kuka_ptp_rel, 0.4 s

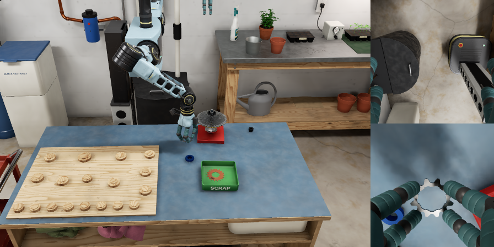R joints 26 121 -59 129 96 -50 -45, 269 -452 64, 0 0 -100, 51 86 0, 24, tips 19 -20 131, 19 20 131, -19 20 131, -19 -20 130. L joints 5 134 7 92 134 -98 96, 383 421 398, 0 0 -100, 0 -100 0, 112, tips 19 66 131, 19 -66 131, -19 -66 131, -19 66 131. Torso joints 754. Base. Camera 277 -1733 1031, -1 82 -57, 100 1 0

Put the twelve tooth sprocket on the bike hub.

R: PTP_REL {A1 4.48, A2 1.84, A3 10.95, A4 0.81, A5 8.35, A6 -11.94, A7 -9.09}
R: GRIP(9.0)
L: PTP_REL {A1 -0.26, A2 0.10, A3 0.13, A4 -0.14, A5 0.06, A6 0.04, A7 0.00}
